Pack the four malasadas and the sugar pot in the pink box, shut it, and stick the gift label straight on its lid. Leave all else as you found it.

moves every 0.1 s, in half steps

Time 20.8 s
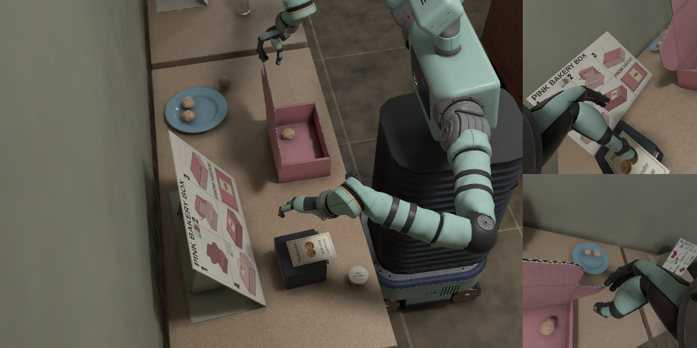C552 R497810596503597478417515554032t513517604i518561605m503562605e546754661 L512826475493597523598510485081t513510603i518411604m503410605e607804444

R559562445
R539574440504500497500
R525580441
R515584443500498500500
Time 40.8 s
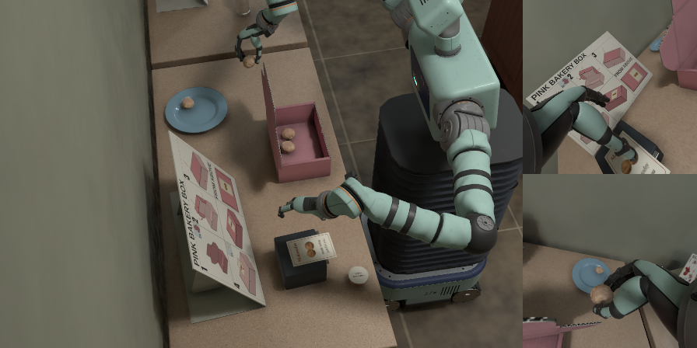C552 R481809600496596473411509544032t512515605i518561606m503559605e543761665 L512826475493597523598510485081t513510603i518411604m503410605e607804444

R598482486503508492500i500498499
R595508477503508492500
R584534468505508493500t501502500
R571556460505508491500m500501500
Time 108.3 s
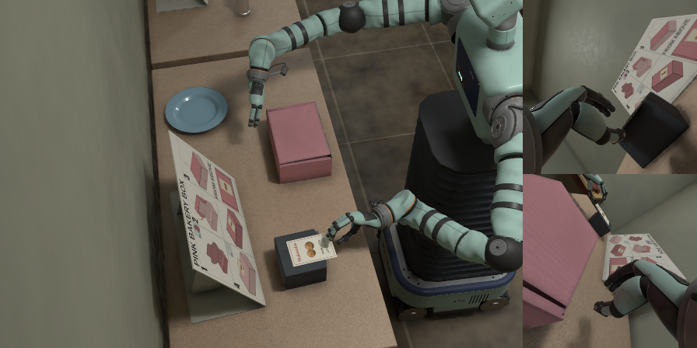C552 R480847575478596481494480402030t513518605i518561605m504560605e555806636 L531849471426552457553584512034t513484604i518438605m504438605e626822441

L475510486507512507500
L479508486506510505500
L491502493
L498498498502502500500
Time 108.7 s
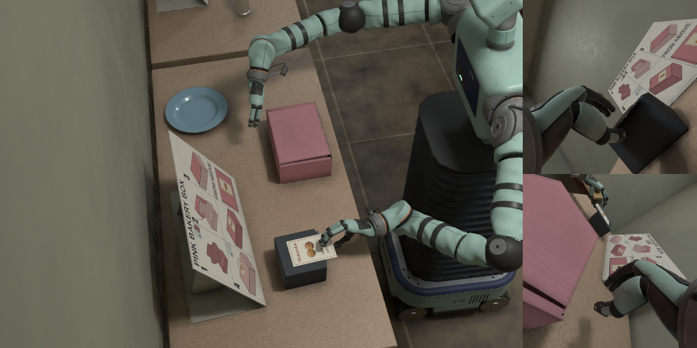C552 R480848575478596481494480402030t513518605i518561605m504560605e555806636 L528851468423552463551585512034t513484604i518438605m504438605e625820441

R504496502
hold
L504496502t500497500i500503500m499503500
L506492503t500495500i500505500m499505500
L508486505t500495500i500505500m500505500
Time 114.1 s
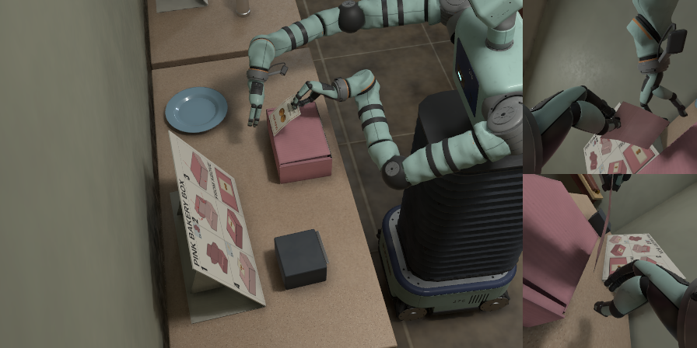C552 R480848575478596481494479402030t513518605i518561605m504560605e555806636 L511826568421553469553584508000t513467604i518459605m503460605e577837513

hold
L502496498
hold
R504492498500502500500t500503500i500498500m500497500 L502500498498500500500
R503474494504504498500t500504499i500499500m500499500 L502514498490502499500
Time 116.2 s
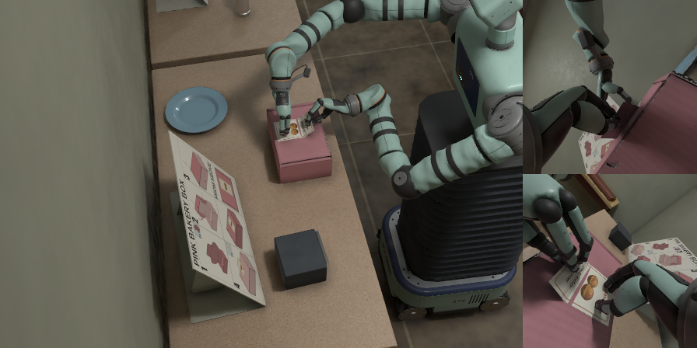C552 R502848567497600496498496400024t513521605i517558605m504558606e555802642 L520846570426558467561579502000t513467605i518459605m503460605e585846512

hold
hold
Lt500485494i497510496m501505497
R502500500 L504496500t500496499i499503499m500502499
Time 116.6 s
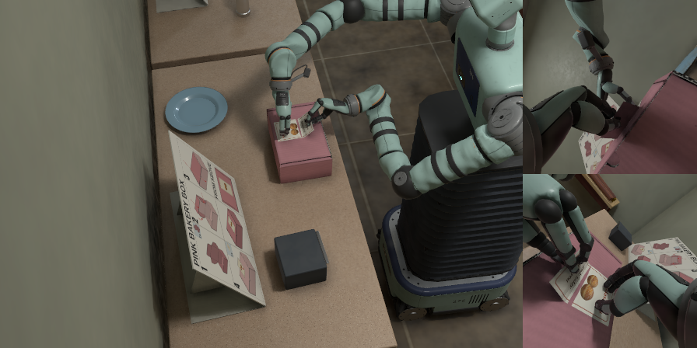C552 R502848567497600496498496400024t513521605i517558605m504558606e555802642 L520846569426558467561579502000t513467604i518459605m503460605e585846511

L510496501t500501500i500499500m500499500
Rt499499500 L518496502t500501500i501499500m500499500
L526494505t500501500i500497500m500498500
L530494505500500498500t499501499i501493501m500497500
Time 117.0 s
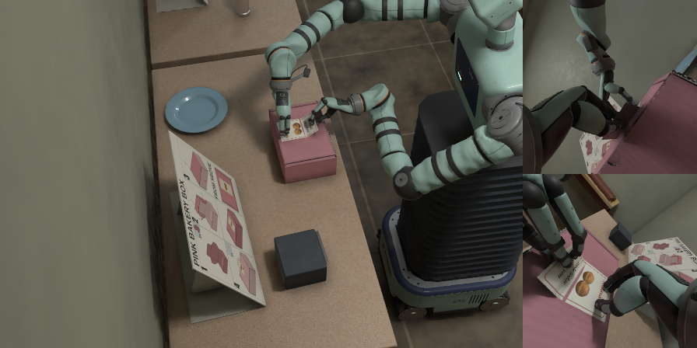C552 R502848567497600496498496400023t514521604i517558605m504558606e555802642 L524846570426559467561579502000t514471605i518459605m503458605e586848512

L532494505t499505499i501489501m500491500e506506503
Rt498499500 L530494503t499506499i500487501m500490500
L532492499t499506499
Rt497499500 L539488496t498504499i499497499m501497500
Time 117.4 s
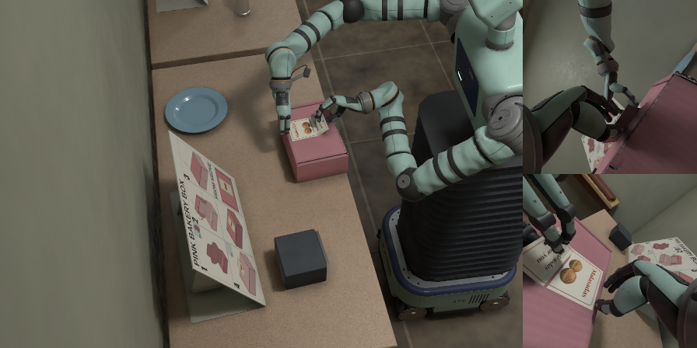C552 R502848567497600496498496400024t513521604i517558605m504558606e555802642 L530845571426559468562578502017t514477604i519447606m503448605e588850512

L553480489
Rt499499500 L564474484
Rt501500500 L562474482500498502500t499501501
L554480485t499500501e518514496
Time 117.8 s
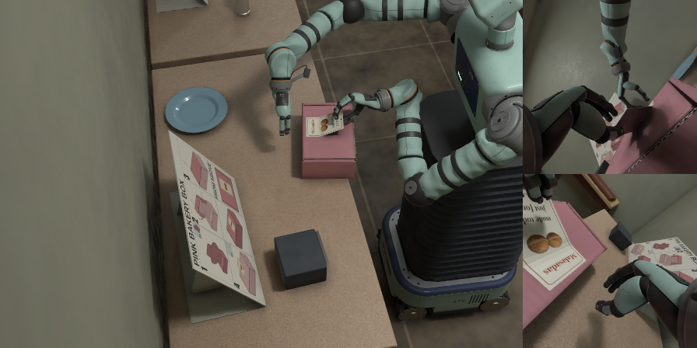C552 R502849567497600496498496400024t512521604i517558605m504558606e555802642 L543840568426559468562579502018t512478604i518448605m504448605e594855512

L531488491t499499501
L511494495
L502498498t500498500
Lt500498500
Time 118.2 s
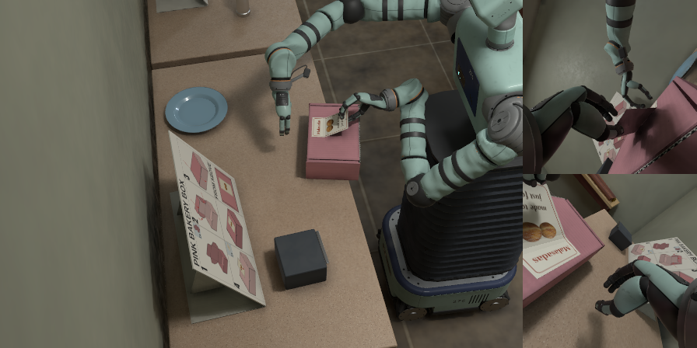C552 R502849567497600496498496400024t512521604i517558605m504558606e555802642 L546839567426559467562579502016t512477605i518448605m504448605e595856511

hold
Lt500498500
R504496498
R502496496
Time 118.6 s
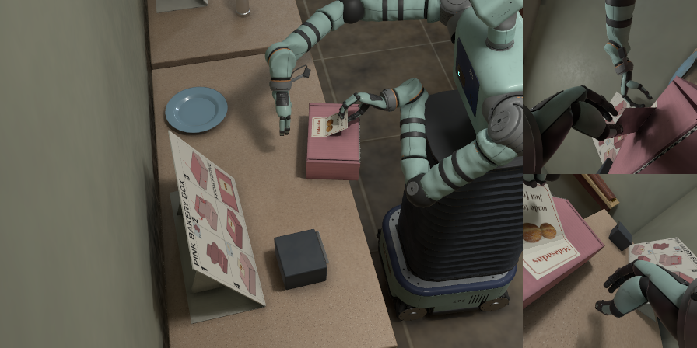C552 R502848567497600496498496400024t512521604i517558605m504558606e555802642 L546839567426559467562579502015t512475605i518448605m504448605e595856511

hold
Lt501500500
hold
hold
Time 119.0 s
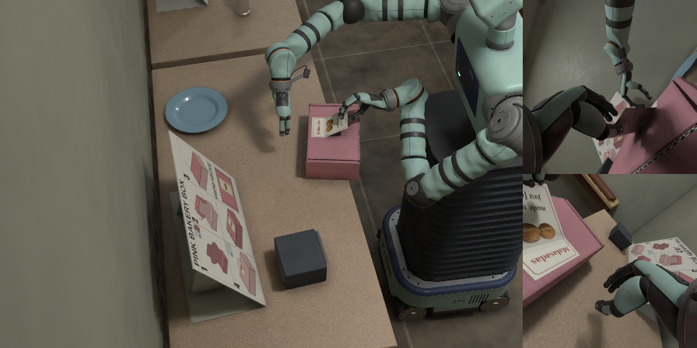C552 R502848567497600496498496400024t512521604i517558605m504558606e555802641 L546839567426559467562579502014t512475605i518448605m504448605e595856511

R522480500500506500500 Lt501500499
R542464502500510500500e508492541
R564468506498510498500 L506502501
R581480510498510496500 L506508501t501501500
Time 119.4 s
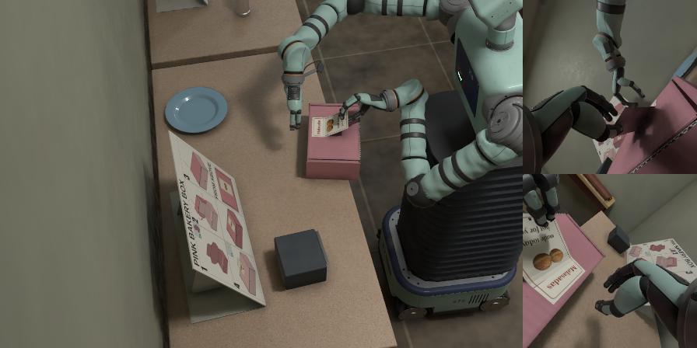C552 R513843568497600496491495401024t512521604i517558605m504558606e557800650 L546840567426559467562579502015t513475604i518448605m504448605e596857511

R588496509501510494500 L508514499
R580510506501508494500 L510518499
R556518502500506496500 L508518499
R532522499 L506514499
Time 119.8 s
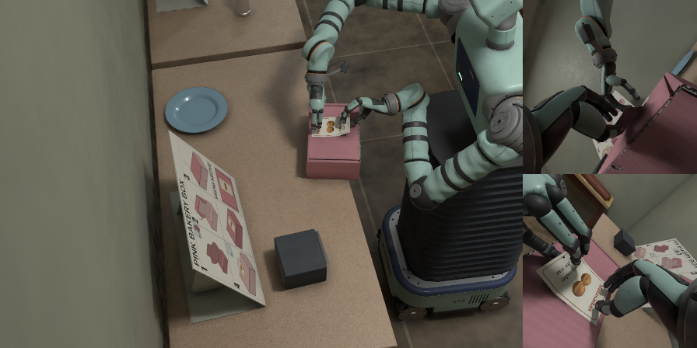C552 R527846569499600496485496401024t512521604i517558605m504558606e560800659 L547844567426559467561579502015t513476604i518448605m504448605e598858510

R512518499
R504514500 L502500498t500500501
R502510498
R504508498
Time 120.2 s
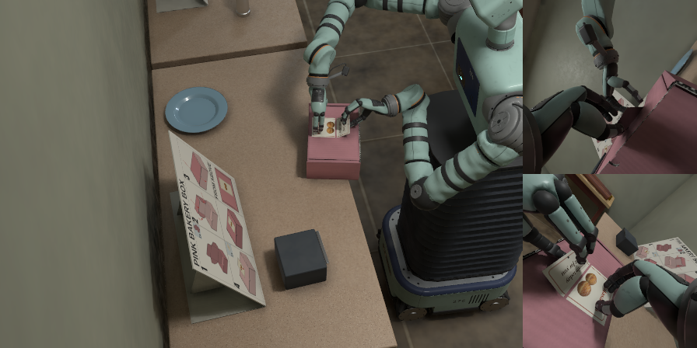C552 R528848569499600496485496401024t512521604i517558605m504558606e560802660 L548845567426559467561579502016t513476605i518448605m504448605e598858510

hold
hold
Lt499499499
Rt502500500
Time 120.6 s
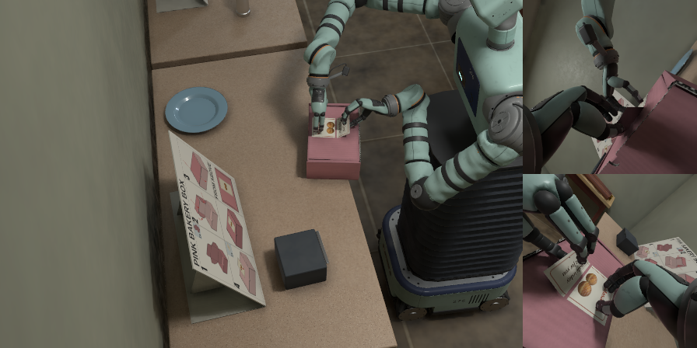C552 R528849569500600496485496401024t512521604i517558605m504558606e560802660 L548845567426559467562579502015t513476605i518448605m504448605e598858510

Rt502500501m499500499 Lt498499499
R502510498
R502512498t502500501
L508496497
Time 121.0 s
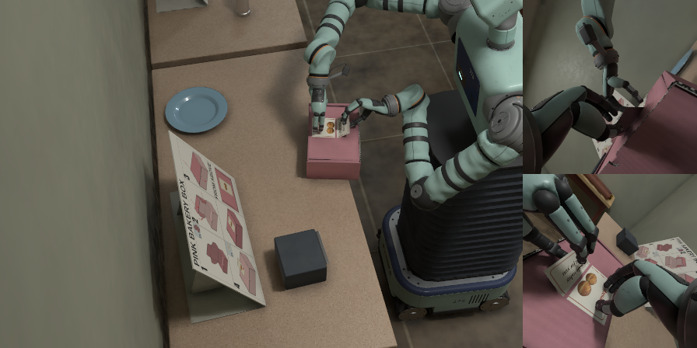C552 R528849569499600496485496401023t512522604i517558605m503557605e560802659 L548845567426559467561579502015t513476604i518448605m504448605e598858510

L514496497
L518496498
L522494498
L524494498
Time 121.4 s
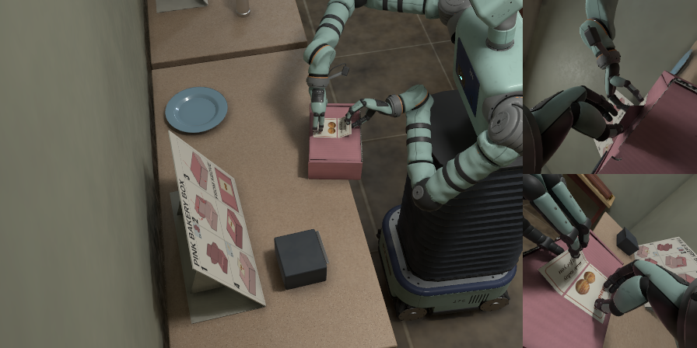C552 R528849569500600497485497401023t514522604i517558605m503558605e560802659 L551845567426559467561579502015t512475604i518448605m504448605e600860510

Rt499498500 L520496498t499499500
Rt500498501 L508498497t500498500
Lt501498500
Rt500498501
Rt500497501
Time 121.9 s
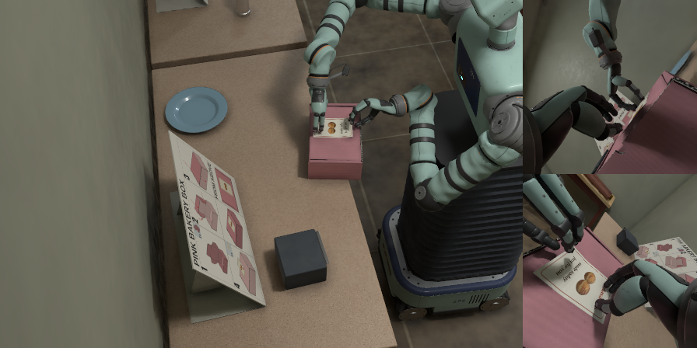C552 R528849569500600497485497401023t514522604i517558605m503558605e560802659 L553845566426559467561579502013t513473604i518448605m504448605e601861510

L502498498
Rt499497501
L516498500500506500500e497498490
L544498504500518500500e500500478
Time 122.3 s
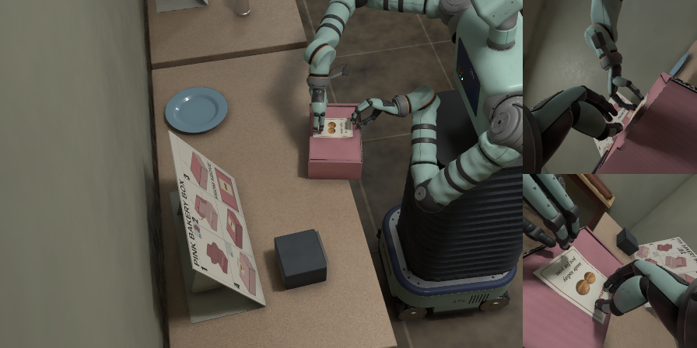C552 R528849569500600497485497401023t514522605i517558605m503558605e560802659 L556845567425558470561579499012t513473604i518448605m504448605e601861509

L558506506500524500500e507502471
Rt498496500 L556518505500526500500
R502510498 L543532508500528500500
R500506500 L527548511500526500500
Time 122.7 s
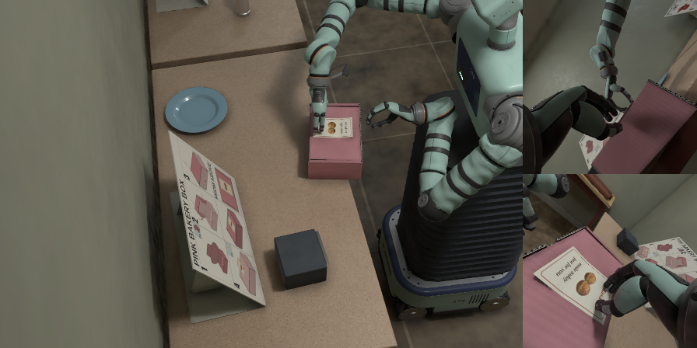C552 R528849569500600497485497401024t513521604i517558605m503558605e560802659 L567851569420558486560579487012t513473604i518448605m504448605e602860502

R500494500 L513554509500526500500
R502478500 L503550506500528498500e470470455
R502468500t499499500 L494540501500522498500e469468465
R500470500t500502500 L484528500e482480482
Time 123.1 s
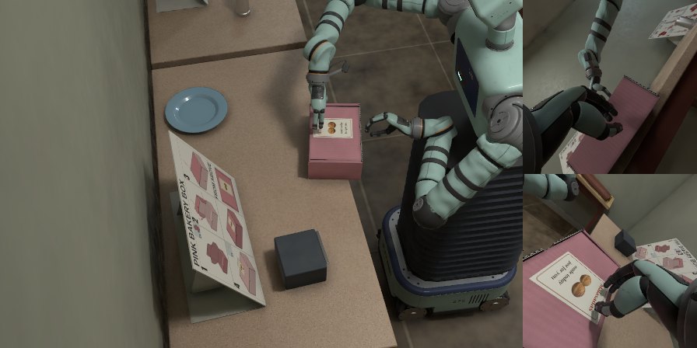C552 R528845569500600496485496401026t512519605i517558605m503558605e560800660 L566861571419558500557579477012t513473604i518448605m504448605e597856493

R496476498t501502500 L478516500e487486493
R492486497500498500500t501502500 L470506499e482484494
R486494499500496500500 L462500498e478480494
R476498498500494500500 L456498496e477476492
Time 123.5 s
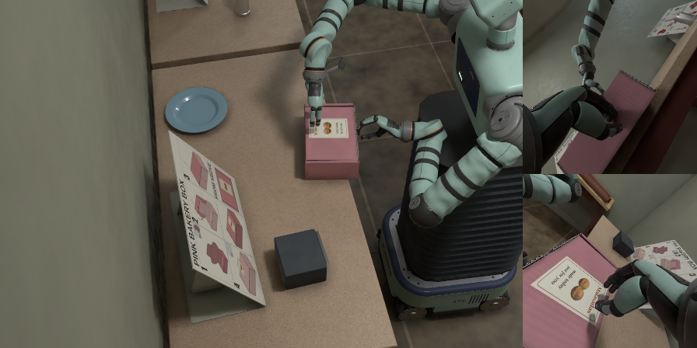C552 R525842569500600496487496401024t513521605i517558605m503558605e560799658 L558863571419558500557579477012t513473604i518448605m504449605e594852492

R470498495500494500500 L450496493e475474489
R468498495500494500500 L448498493e475472491
R468498497500494502500 L448498493e475472493
R470498497500494502500 L448496495m500499500e477472494
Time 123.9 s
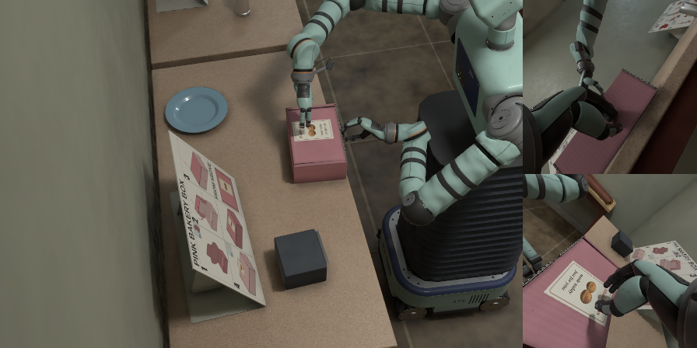C552 R517842568500600496492496400024t513521605i517558605m503558605e558799654 L546863569419559500557579477012t513473604i518448605m504449605e589846490

R476500496500494500500 L454496496e478474496
R480500496500496502500 L460496494e482476496
R488500499500498502500 L472496495m500498501e486482497
L488496499
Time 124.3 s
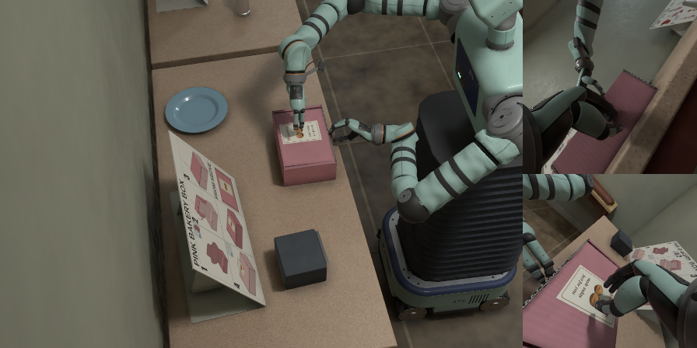C552 R513843567500600496495496400024t513521605i517558605m503558605e557800650 L538863569419559500557579477012t513473604i518448605m504449605e585842490

R502498500
hold
Lm499499500
hold
Lm500501500
R500498500
hold
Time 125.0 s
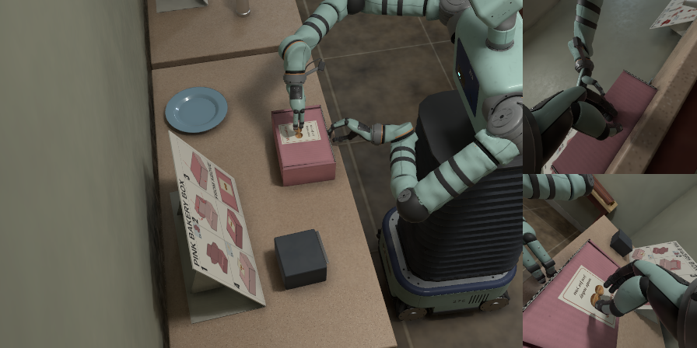C552 R513843568500600496495496400024t513521605i517558605m503558605e557800650 L538863569419559500557579477012t513473604i518448605m503448605e585841490

hold
hold
R505510490 L516492502500500502500t500506500i500494500m500494500
R508522485 L528486499t500512500i500488500m500488500
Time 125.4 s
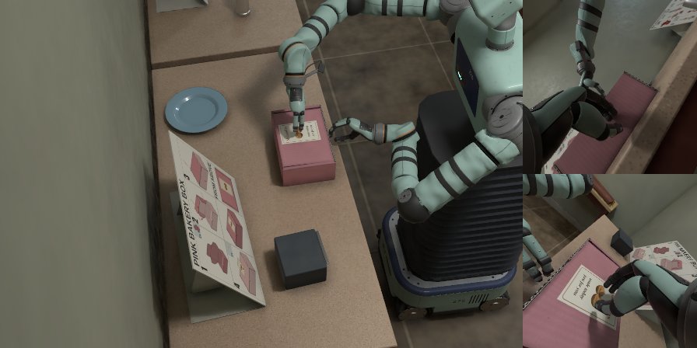C552 R513845566500600496495496400024t513521605i517558605m503558605e557801649 L540862569419558500557579477018t513476604i518445605m503446606e585842490

R507524489 L528476483501498506500t500516500i500484500m500485500
R507522495 L524468464501494510500t500518500i500483500m500484500
R504516498 L515464451501492510500t500514500i500487500m500486500e510490463
L505462444499492512500
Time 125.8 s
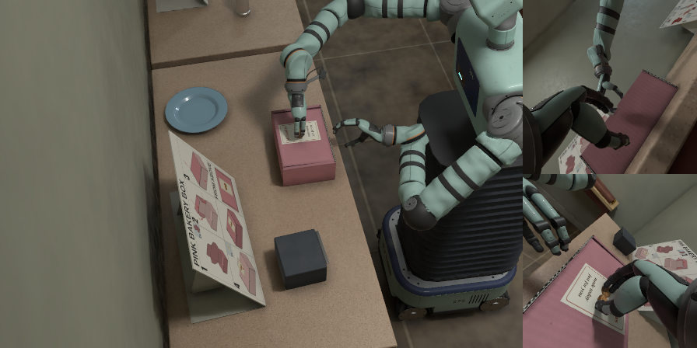C552 R514849565500600496495496400024t512521604i517558605m503558605e557803648 L544855560415553497552583479056t513495604i518426605m503427606e588842484

R504496500 L500464440499492512500
R510484501 L496464439501492510500
R538482504 L496462439501492510500e509474453
R562492508 L500462442499492512500e508470455
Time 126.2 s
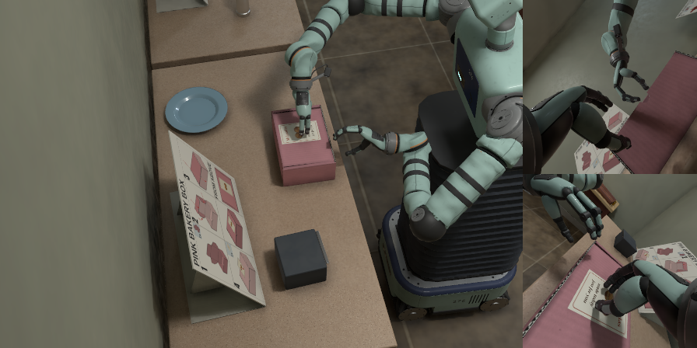C552 R519847566499600496495496400024t513521604i517558605m503558605e557802651 L543847547412546492547587482060t513497604i518425605m503424606e590837473

R547506509 L501464446499492512500e512472457
R522516504 L501466450499492510500e514474461
R508516499 L500472456499494506500
L499478468500496504500
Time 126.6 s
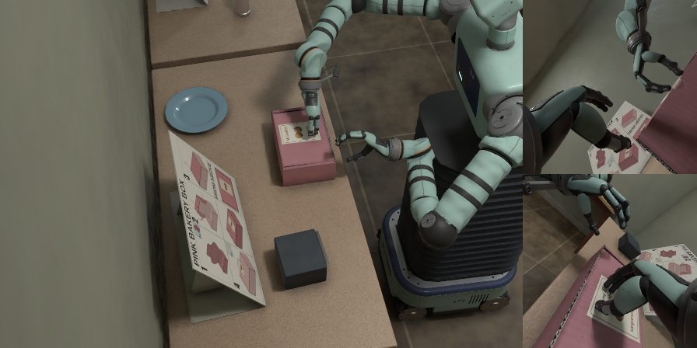C552 R524849566499600496495496400024t512521604i517558605m503558605e559803655 L543840536409541488542589484060t513497604i518425605m503424606e594831464

R500494500 L500488482
R500482500 L501496494500498502500
R502480500
L504496502
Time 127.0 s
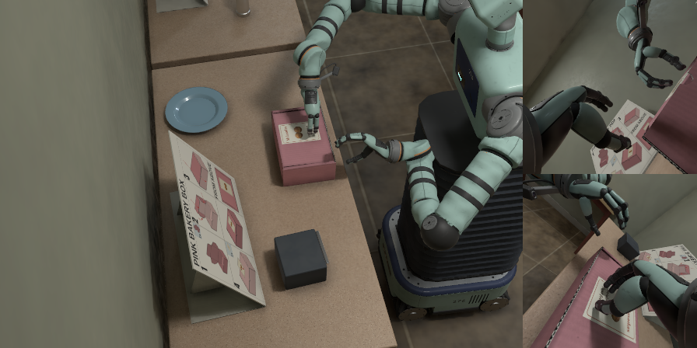C552 R523847566500600496495496400024t513521604i517558605m503558605e558802655 L543840534409540487542590484060t513497604i518425605m503424606e595831462

hold
hold
hold
hold
L500498502
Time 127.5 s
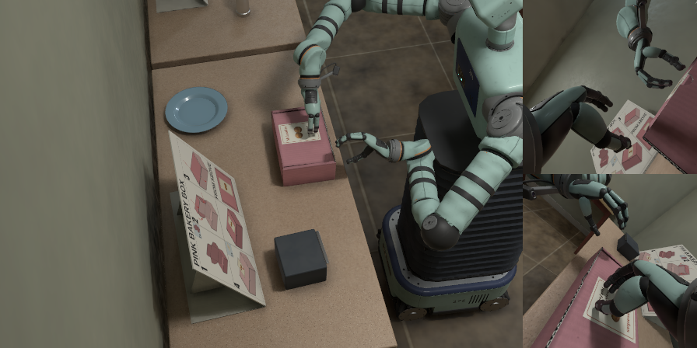C552 R523847566500600496495496400024t513521604i517558605m503558605e558802655 L543840535409540487541590484060t513497604i518425605m503424606e595831463

hold
hold
hold
R497484526t500494500i500506500m501506500
R491470553502502500500t500488500i500512500m501512500
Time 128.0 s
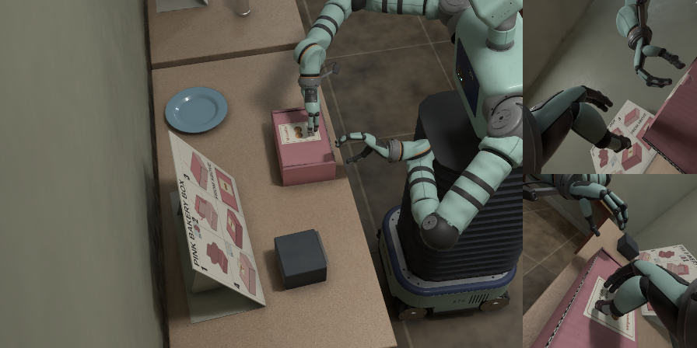C552 R523846569500600496495496400026t513520605i517559605m503559605e559801657 L543840535409540487541590484060t513497604i518425605m503424606e594831463

R491462571t500484500i500516500m500516500
R490456581502502500500t500487500i500513500m500513500
R490454585504504502500i500507500
R492454582504504502500
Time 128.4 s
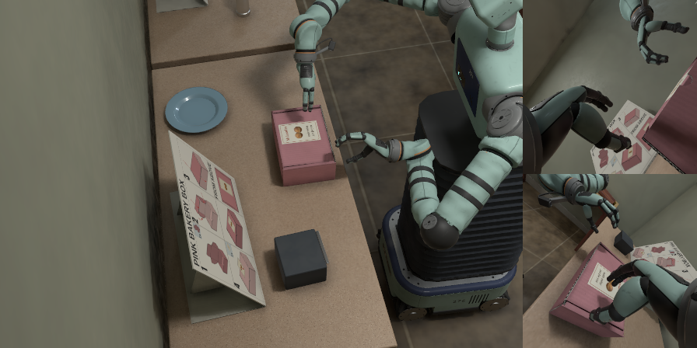C552 R520837586498600498492497400058t513504605i518575605m503575605e564795668 L543840535409540487541590484060t513497604i518425605m503424606e594831463

R495460570502504500500
R497470554
R499482530
R501492508502500500500
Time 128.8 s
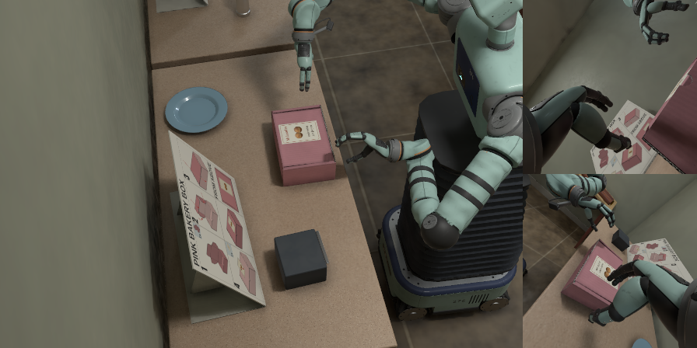C552 R519831598498600498491498400060t513503605i518575605m504576605e569792675 L543840535409540487541590484060t513497604i518425605m503424606e594831463

hold
hold
hold
hold
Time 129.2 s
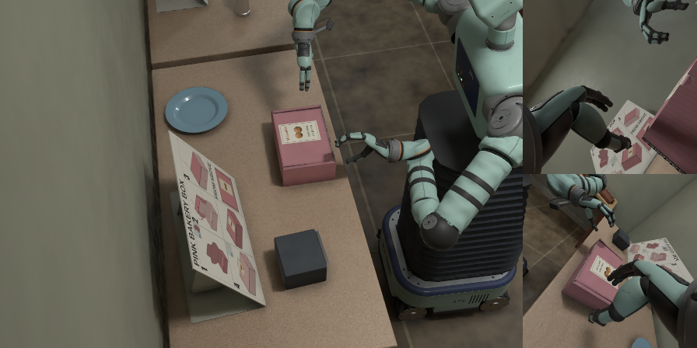C552 R519831598498600499491499400060t513503605i518575605m504576605e569791675 L543840535409540487541590484060t513497604i518425605m503424606e594831463

hold
hold
hold
hold
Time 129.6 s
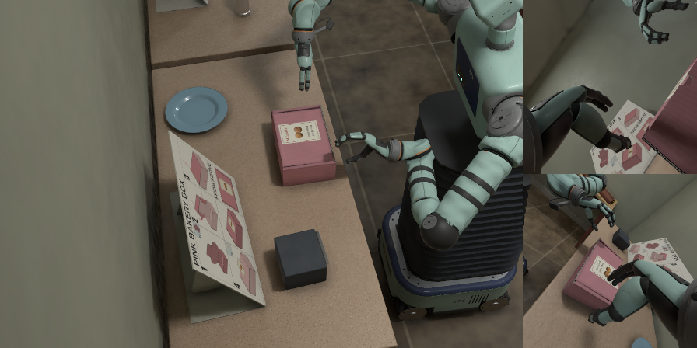C552 R519831598498600499491499400060t513503605i518575605m504576605e569791675 L543840535409540487541590484060t513497604i518425605m503424606e594831463

hold
hold
hold
hold
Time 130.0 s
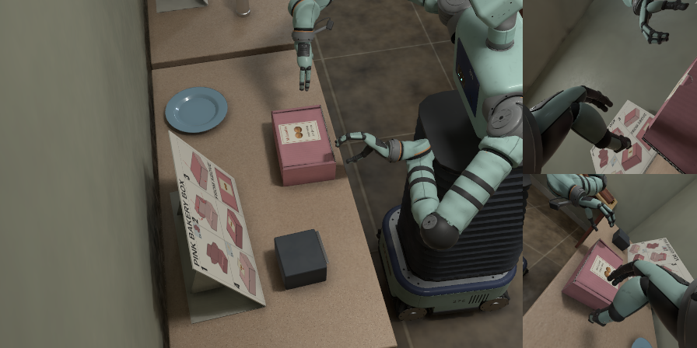C552 R519831598498600499491499400060t513503605i518575605m504576605e569791675 L543840535409540487541590484060t513497604i518425605m503424606e594831463

done
